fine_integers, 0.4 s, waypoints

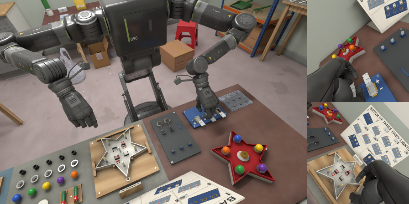R 398 -329 952, 0 0 -100, 94 34 0, 17, tips 15 24 124, 15 69 125, 7 43 74, -10 40 66, -21 39 60. L 478 128 837, 7 0 -100, -100 -1 -7, 10, tips 18 -29 106, 18 -64 108, 7 -44 74, -10 -40 66, -21 -39 59. Base. Camera 817 -205 1420, -65 20 -74, 37 93 -8
39757,-32884,95189,-17983,-25712,11,1666,1506,2450,12441,1546,6898,12537,675,4333,7360,-955,4001,6632,-2145,3905,5952,47830,12785,83698,-21914,21801,-702,990,1752,-2913,10605,1788,-6418,10792,657,-4387,7445,-998,-3999,6607,-2111,-3934,5917,0,0,0

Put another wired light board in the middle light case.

39757,-32926,95158,-17980,-25707,6,1667,1532,2485,12444,1542,6885,12533,672,4340,7378,-956,4004,6646,-2126,3906,5955,46658,-1279,82214,-22206,22125,-41,1020,1759,-2893,10615,1787,-6376,10753,656,-4392,7460,-1001,-3992,6583,-2157,-3954,5837,4,-11,-1
